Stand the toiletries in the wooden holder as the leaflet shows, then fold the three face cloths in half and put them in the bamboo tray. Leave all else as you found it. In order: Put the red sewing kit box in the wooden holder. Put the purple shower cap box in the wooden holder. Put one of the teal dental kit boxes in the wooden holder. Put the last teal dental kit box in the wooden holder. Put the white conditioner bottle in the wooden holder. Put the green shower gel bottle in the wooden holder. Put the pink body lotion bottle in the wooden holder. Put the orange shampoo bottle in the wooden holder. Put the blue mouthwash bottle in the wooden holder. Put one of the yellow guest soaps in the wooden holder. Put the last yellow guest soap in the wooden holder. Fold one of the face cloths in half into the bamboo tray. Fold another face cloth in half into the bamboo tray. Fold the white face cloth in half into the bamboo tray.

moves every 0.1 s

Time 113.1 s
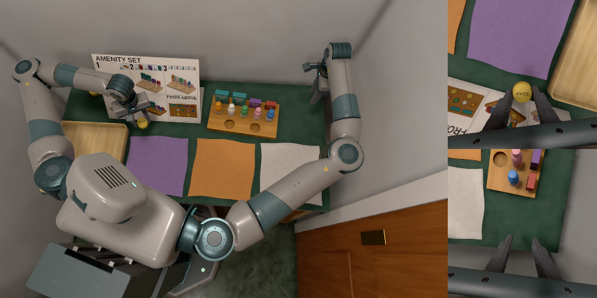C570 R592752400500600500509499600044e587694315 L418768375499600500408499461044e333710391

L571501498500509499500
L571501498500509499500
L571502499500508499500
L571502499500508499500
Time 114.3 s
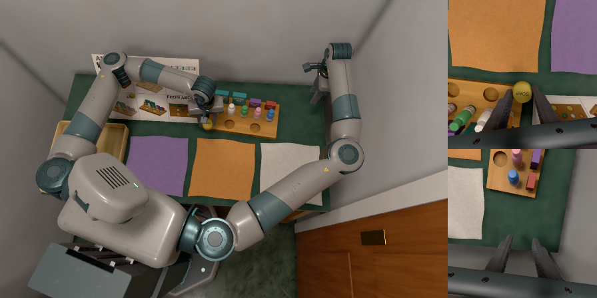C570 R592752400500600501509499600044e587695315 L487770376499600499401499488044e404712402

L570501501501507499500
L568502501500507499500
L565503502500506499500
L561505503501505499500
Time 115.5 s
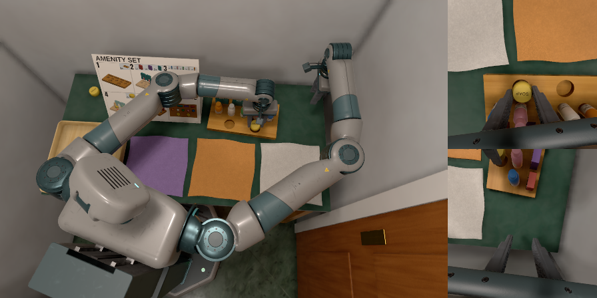C570 R592752400500600501509499600044e587695315 L536778380499600499400499498044e450711381

L504516502
L500511501
hold
hold
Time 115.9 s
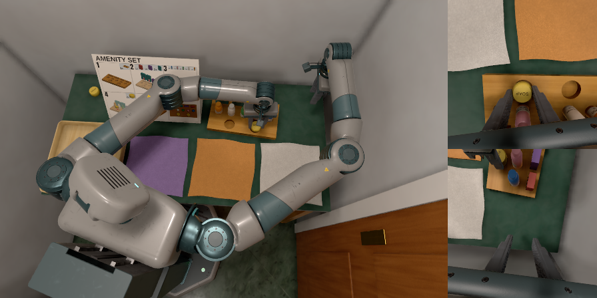C570 R592752400500600501509499600044e587695315 L537782380500600499400500498044e451714379

hold
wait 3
R498498500 L497498499
R497498500
hold
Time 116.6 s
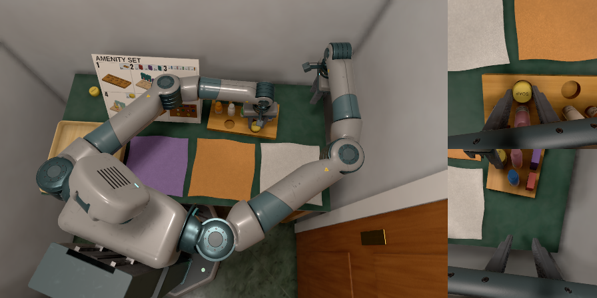C570 R592752401500600501509499600044e587695315 L536782380500600500400500498044e451714380

L498499500
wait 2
L498499499
hold
L497499498
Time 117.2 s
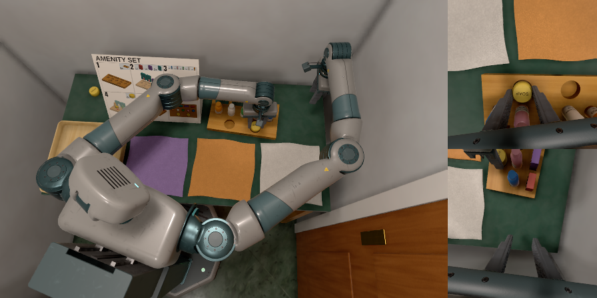C570 R592752401500600501509499600044e587695315 L536782380500600500400500498044e451714380

L498501498
L498502499
L499503499
L499503499
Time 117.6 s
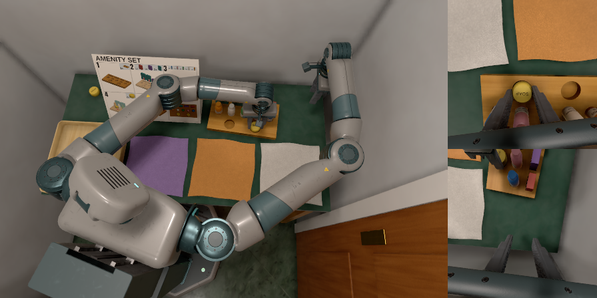C570 R592752401500600501509499600044e587695315 L536783380500600500400500498044e451714380

L499504499
L498504499
L498504499
hold
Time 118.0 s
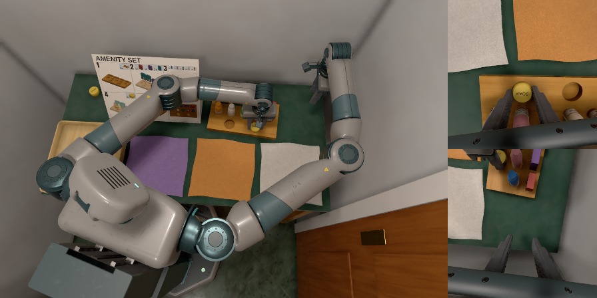C570 R592752401500600501509499600044e587695315 L536785380500600500400500498044e451715380

L499501500
hold
hold
hold
L498499499501500500512
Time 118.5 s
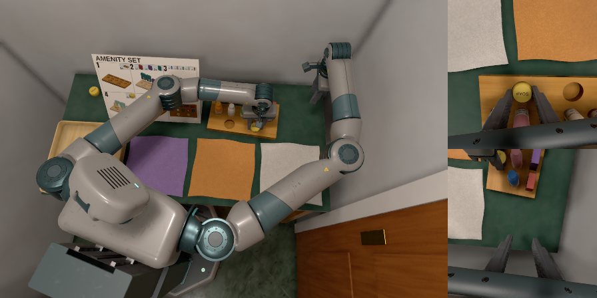C570 R592752401500600501509499600044e587695315 L536785380500600500400500498044e451715380

hold
hold
hold
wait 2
L499493498
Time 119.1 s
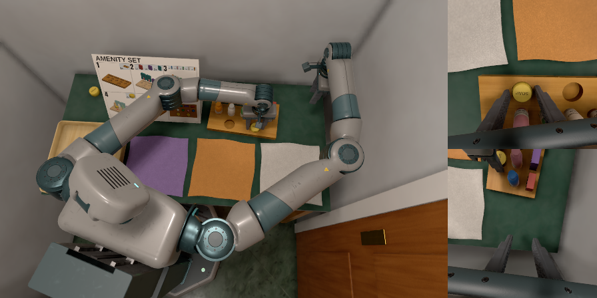C570 R592752401500600501509499600044e587695315 L536785380500600500400500498056e451715380

L498486496
L498476493
L496470492
L491467491
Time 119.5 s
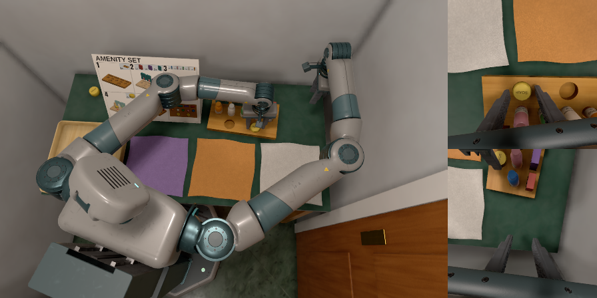C570 R592752401500600501509499600044e587695315 L536780379500600500400500498056e450712381

L484469491500499500503
L473476493499497500500
L463483495499496500500
L451489496499495500500
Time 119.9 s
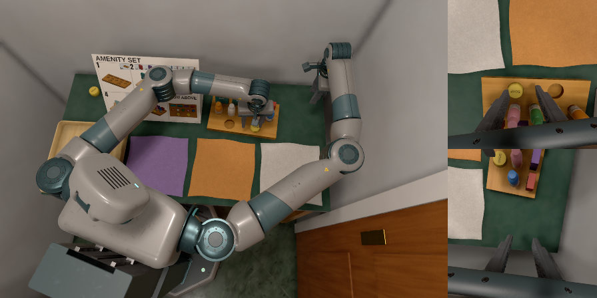C570 R592752401500600501509499600044e587695315 L529772376500600500400500495059e444708385

L441493497500494500500
L434494497500494500500
L430495497499493500500e441508527
L429495497499493501500e440508524
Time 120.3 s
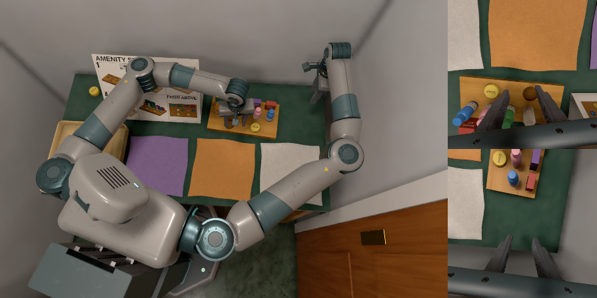C570 R592752401500600501509499600044e587695315 L510769375501600501401501489059e427709395

L428495497499493501500e439507521
L429495497499493501500e439506518
L428495498499494501500
L428496499499494501500
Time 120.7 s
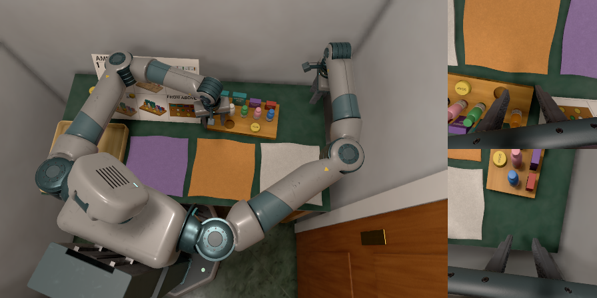C570 R592752401500600501509499600044e587694315 L488768375501600501402501481059e407711401

L428497499499494501500
L428497500499494501500
L428497500499494501500
L428498501499494501500
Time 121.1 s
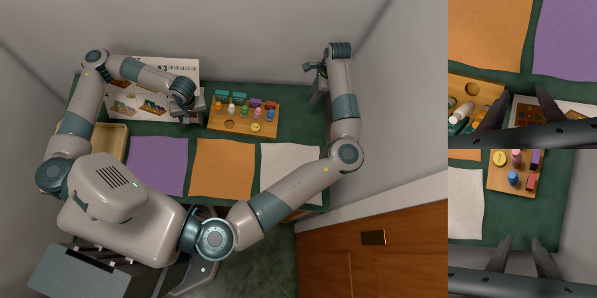C570 R592752401500600501509499600044e587694315 L466767375501600500403501475059e386711403

L428498501499495501500
L428498502499495501500
L429498503500495501500
L429498502500495501500
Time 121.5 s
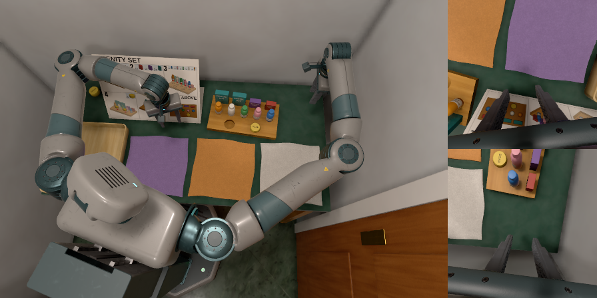C570 R592752401500600501509499600044e587694315 L443766375501600500405501469059e363711401

L429499502500495501500
L429498502499495501500
L429498502499495501500e421494467
L429498502500495501500e423491462
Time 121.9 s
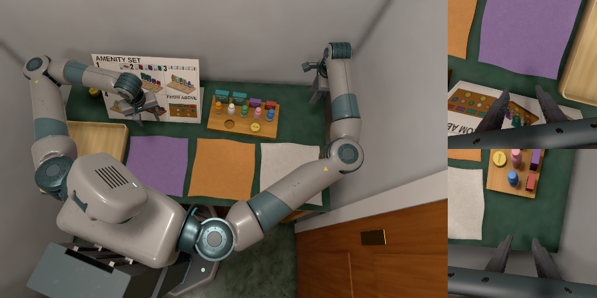C570 R592752401500600501509499600044e587694315 L421766376501600500407501464059e338711393

L429498502500495501500e422491455
L429498502500495501500e427490450
L429498502500495500500e428488442
L430498503500495500500
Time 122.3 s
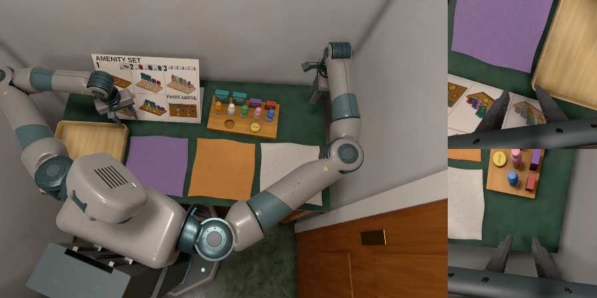C570 R592752401500600501509499600044e587694315 L398766377501600500409501459059e313707377

L430497506500495500500
L431497511500495501500
L432497515500495501500
L434496521500495501500
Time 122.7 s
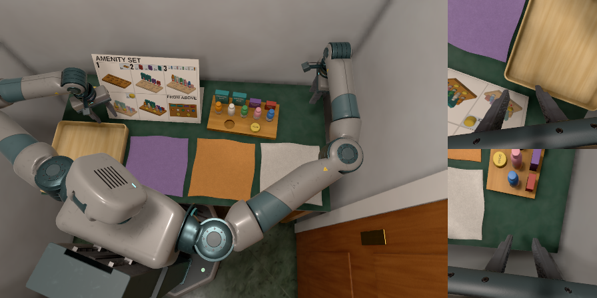C570 R591752401500600501509499600044e587694315 L376765380501600499411501454059e294703356

L436496526500495501503
L438495531500495501500
L441496535501495501500
L448498538501495501500
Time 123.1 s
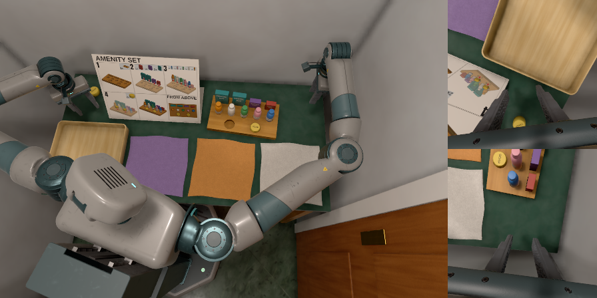C570 R591752401500600501509499600044e587695315 L356764389501600499414500450062e286700341

L457501539501496501500
L469506542
L480510544501498501500
L492514544
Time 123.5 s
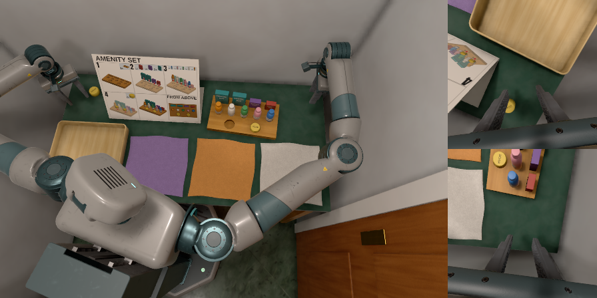C570 R591752401500600501509499600044e587695315 L344766402501600499415500447062e286700340

L501517543
L506519541
L509520539
L509521534e518510530
